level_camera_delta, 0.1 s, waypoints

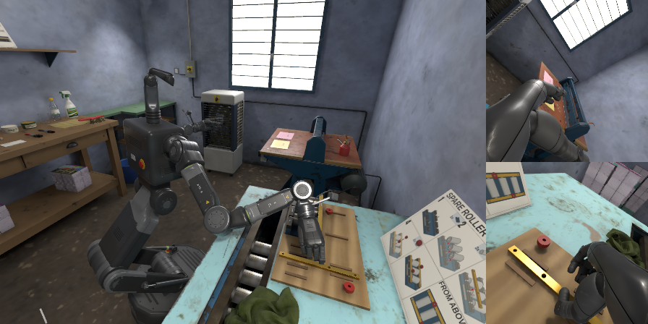R 267 597 555, 24 97 -8, -7 -7 -99, 15, tips 17 26 107, 17 68 108, 6 44 74, -10 40 66, -22 39 59. L -145 392 1481, 99 -10 -7, -8 -4 -100, 96, tips 15 12 123, 21 -106 124, 4 -106 125, -13 -107 122, -28 -104 102. Base. Camera 651, 1 42 91, 100 -3 0

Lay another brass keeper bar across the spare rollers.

R499499499493473501499t501500500i500501500m500500500l500500500 L500500500500500500500 B500500500
